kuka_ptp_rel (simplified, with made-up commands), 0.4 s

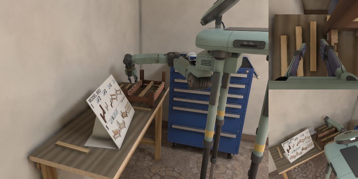R joints 47 98 -97 69 -105 90 99, 865 -245 68, 10 -43 -90, -97 -22 0, 42. Torso joints 620. Base. Camera -106 1187 660, 52 -77 -36, -83 -55 -2

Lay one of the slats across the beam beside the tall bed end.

PTP_REL {A1 0.04, A2 -0.84, A3 -0.54, A4 -0.05, A5 -0.55, A6 -0.84, A7 0.21}
